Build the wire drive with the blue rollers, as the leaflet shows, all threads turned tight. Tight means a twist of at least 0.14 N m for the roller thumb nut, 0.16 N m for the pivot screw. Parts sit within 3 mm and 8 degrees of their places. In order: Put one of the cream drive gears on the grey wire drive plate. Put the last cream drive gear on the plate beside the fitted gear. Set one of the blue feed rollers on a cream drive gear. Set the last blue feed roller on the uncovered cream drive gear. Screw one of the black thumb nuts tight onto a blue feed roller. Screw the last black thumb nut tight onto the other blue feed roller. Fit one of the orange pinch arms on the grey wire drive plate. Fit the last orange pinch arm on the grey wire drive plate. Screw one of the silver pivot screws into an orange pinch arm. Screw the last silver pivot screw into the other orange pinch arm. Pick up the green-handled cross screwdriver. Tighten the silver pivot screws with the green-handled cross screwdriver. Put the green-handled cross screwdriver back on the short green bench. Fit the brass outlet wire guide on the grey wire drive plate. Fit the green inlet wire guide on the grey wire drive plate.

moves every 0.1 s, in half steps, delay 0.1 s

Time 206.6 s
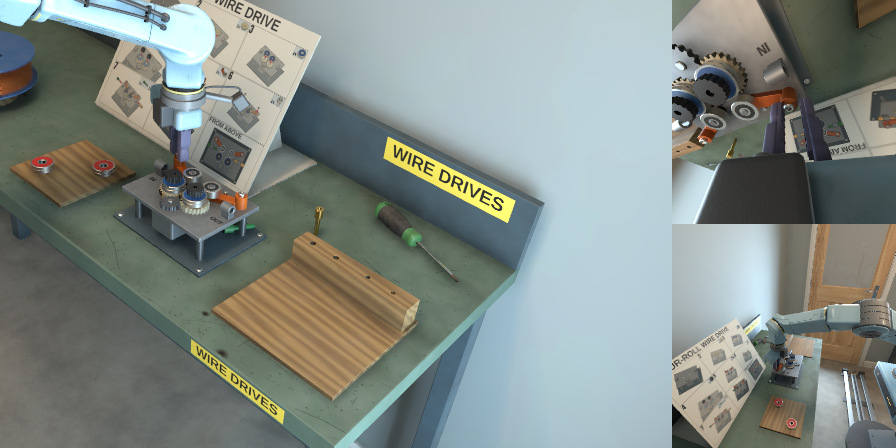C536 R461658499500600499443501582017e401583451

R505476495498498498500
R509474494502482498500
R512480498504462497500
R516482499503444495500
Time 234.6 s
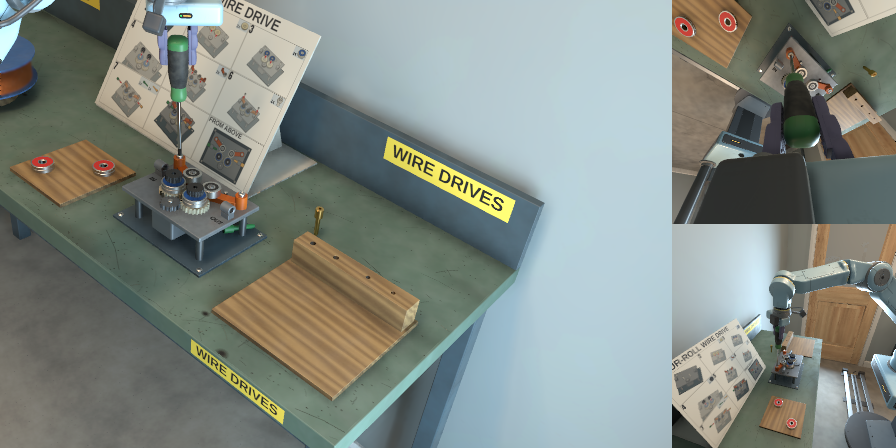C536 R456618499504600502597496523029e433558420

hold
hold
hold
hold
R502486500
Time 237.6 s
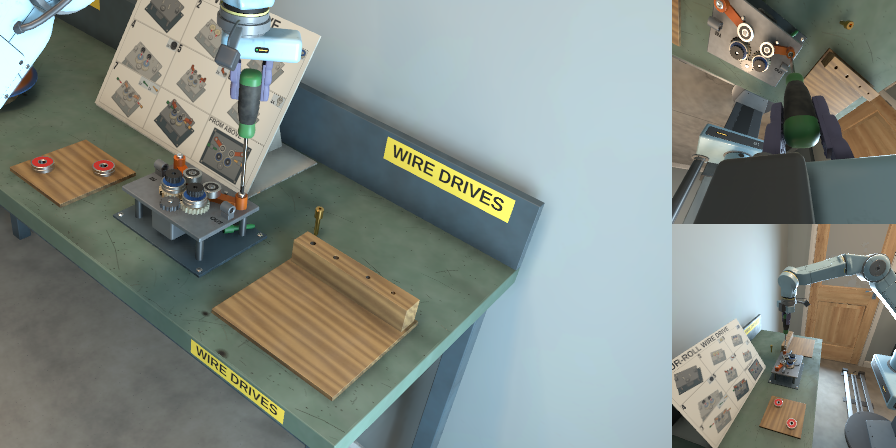C536 R484617478501600500599499511029e446552408

R500506500
R500508500
R500500500
hold
hold
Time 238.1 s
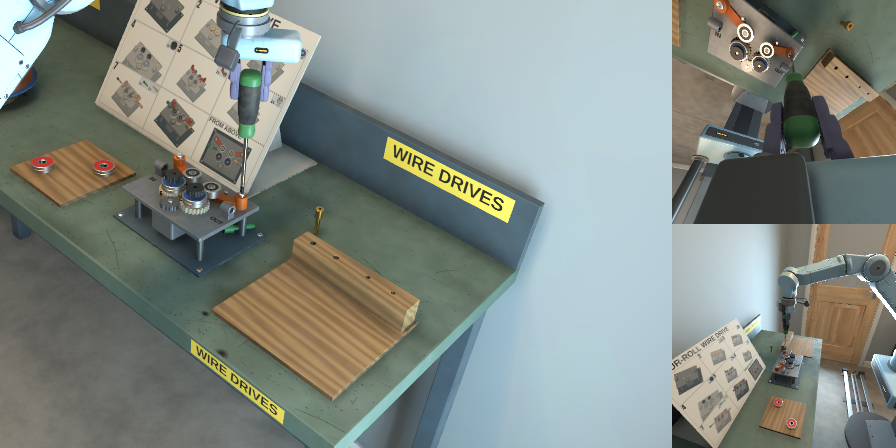C536 R484617478501600500599499511029e446552408

hold
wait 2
R500502500500508500500
R498506502498522500500
R499508504498532498500
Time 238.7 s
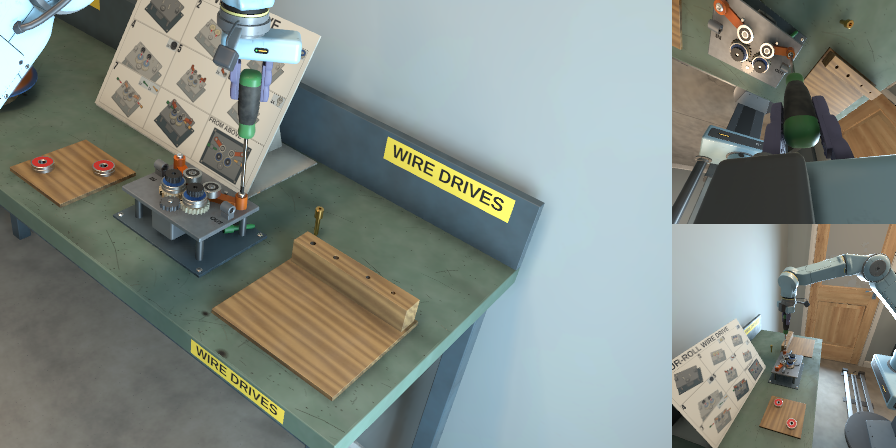C536 R484617478501600500600499506029e446552408

R499510504498536498500
R501510504498536500500
R503510506498536500500
R503510506498536500500
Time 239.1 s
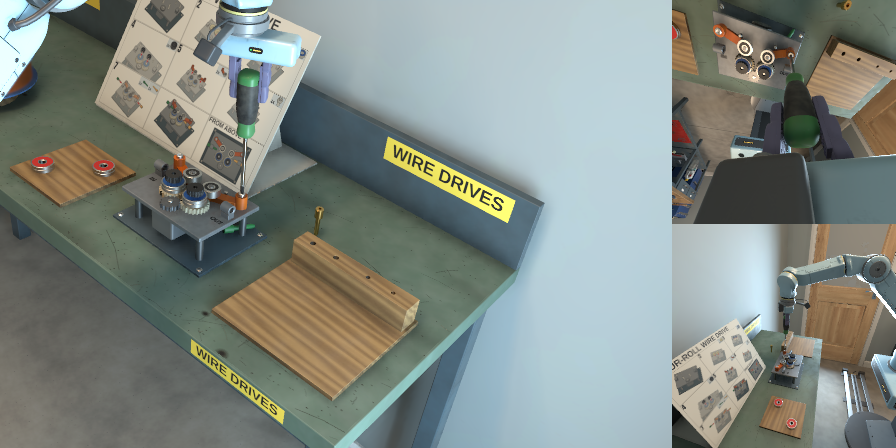C536 R484617479502600500598498480029e444552409

R501510504498536500500
R501508504498536498500
R503508506498536498500
R503510506498538500500
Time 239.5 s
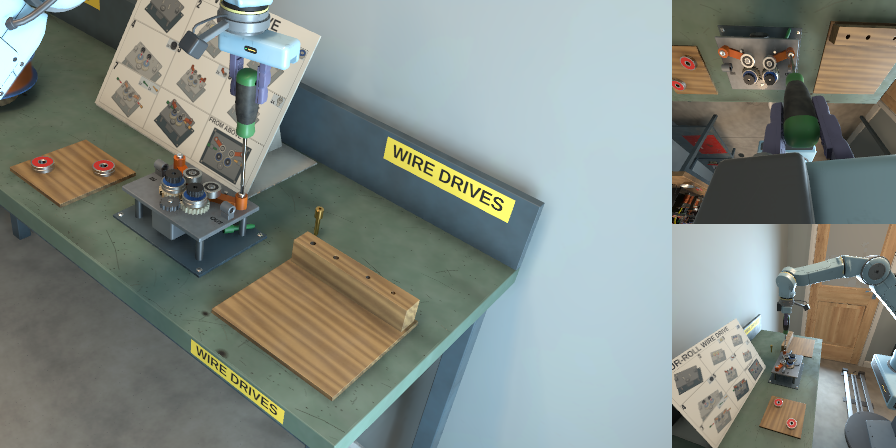C536 R484617480502600499589498455029e443553411

R505510503498536500500
R503508504498536498500
R503508504498536498500
R505508503498538500500
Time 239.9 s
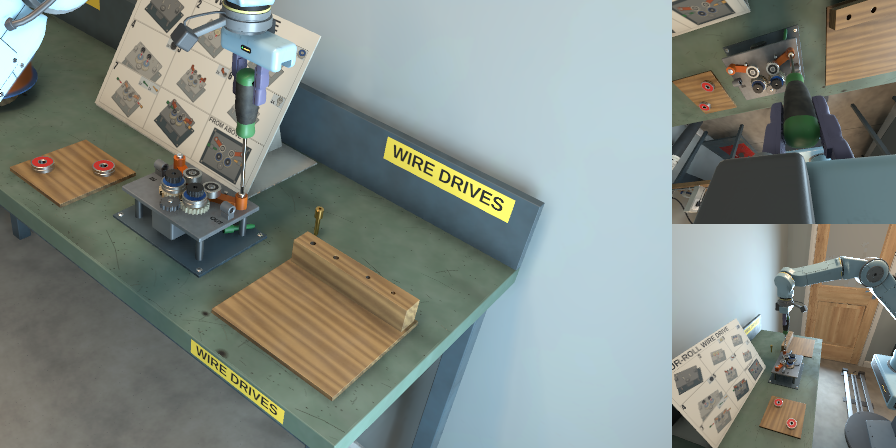C536 R485617481502600499574498433029e442555413

R505508503498538500500
R505510503498532500500
R500500500500490500500
hold
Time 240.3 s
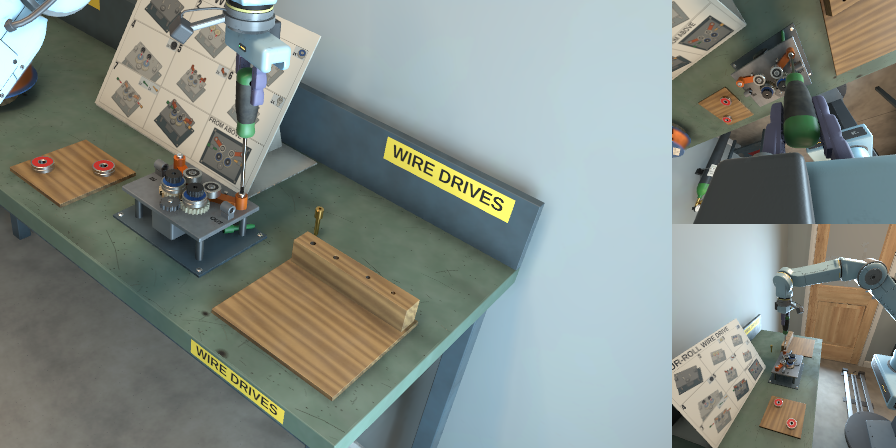C536 R486617482502600498558497419029e441557415

R500500498
hold
hold
R500502500500502500500
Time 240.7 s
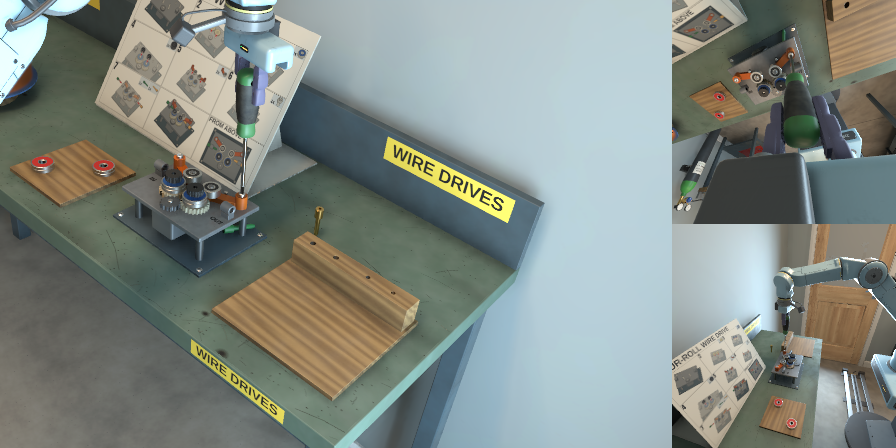C536 R486617481502600498565498424029e441556414

R500504500500506500500
R500504502500510500500
R500504502500510500500
R500504502500508500500
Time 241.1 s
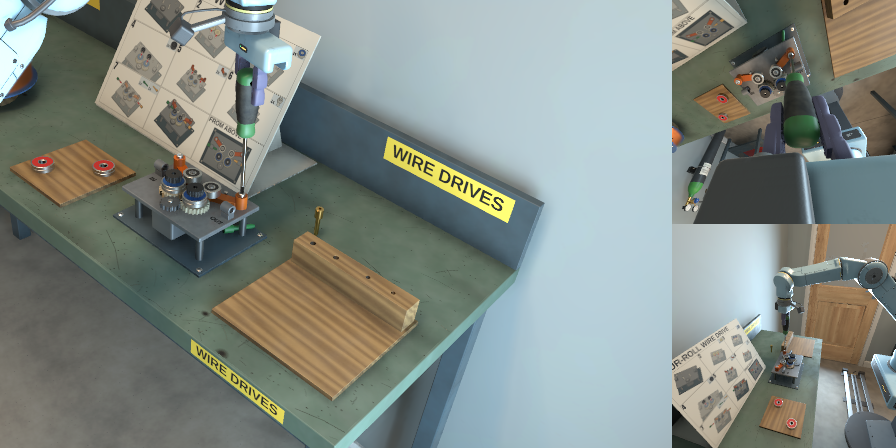C536 R486617482502600498561498421029e441556415

R502504502500508500500
R502504502500510500500
R502504500500510500500
R502504500500510500500
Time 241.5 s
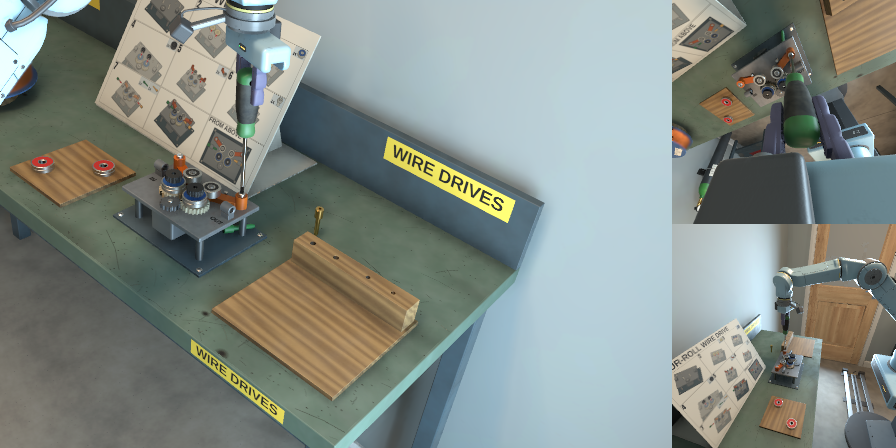C536 R486617482502600498557497418029e441557415

R500500500500498500500
hold
hold
hold
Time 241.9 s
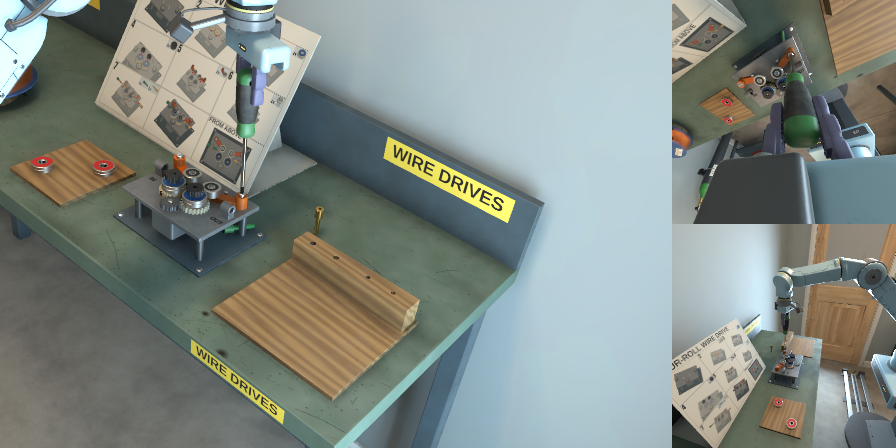C536 R486617482502600498557498418029e441557415

hold
R502484500
R506470499500498500500
R523472492495486497500
R546486485491468494500
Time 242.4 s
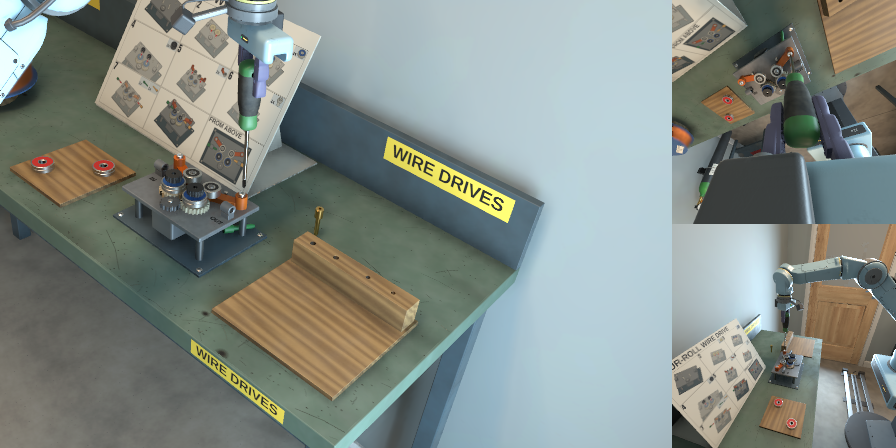C536 R486614482502600498557498418029e441556415

R569506477486450490500
R586520470480436490500
R598532467474426491500
R602540467470420493500
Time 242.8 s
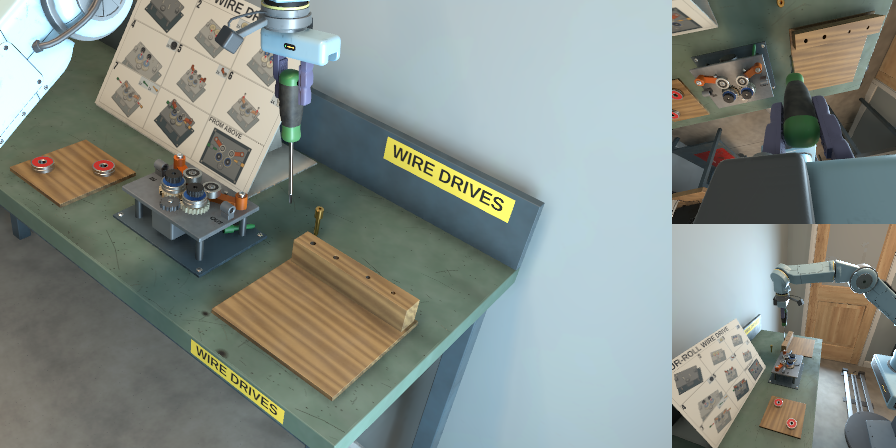C536 R503615476512599488585483449029e448562416

R599546465468420494500
R597548465465422496500
R598552467461424499500
R596556468460426502500
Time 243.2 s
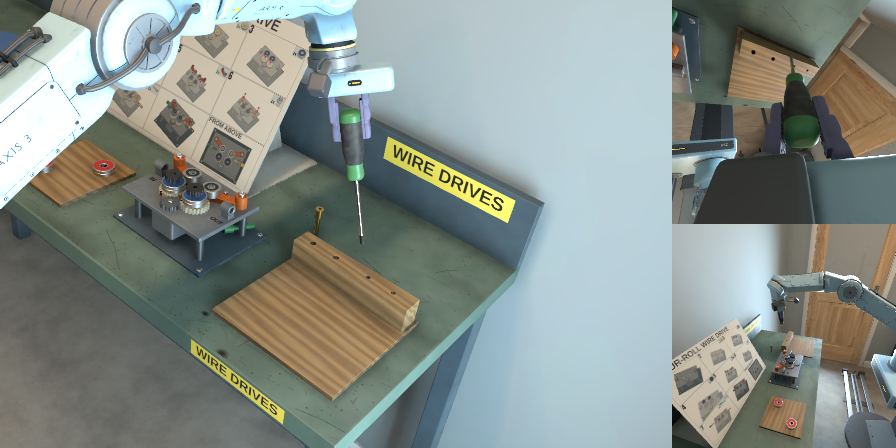C536 R521624469524594476597476503029e458574418

R584554470462434503500
R569548477464444505500
R548546485476464504500
R527542491490484502500
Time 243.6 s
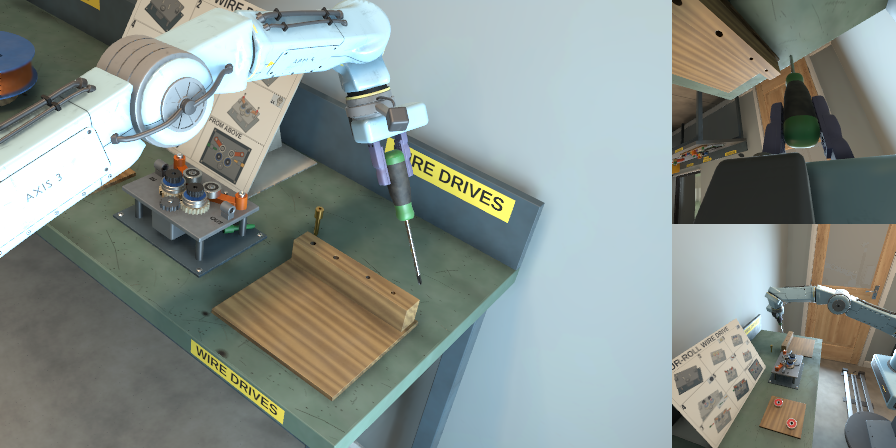C536 R541637462537585464582489557029e467590421

R511534496
R502530502
R497526505502500502500
R492522510505500503500
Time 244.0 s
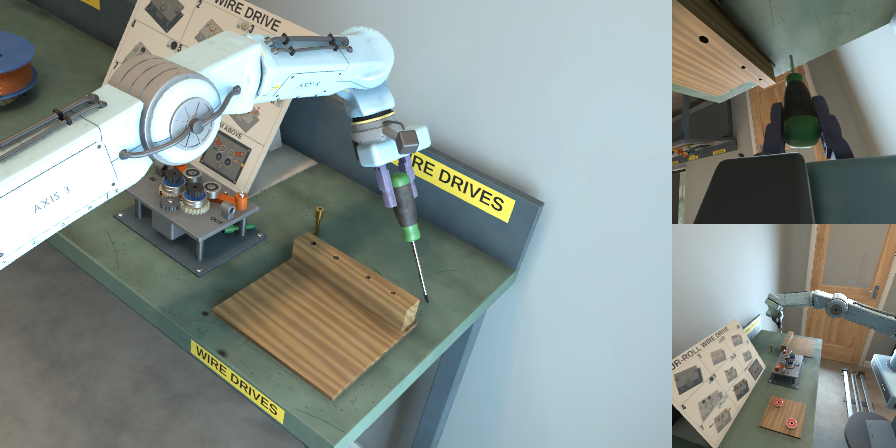C536 R543644462538585463579490560029e469595421

R487522519509500506500
R479532530517498513500
R476542537522498518500
R475548541524498520500
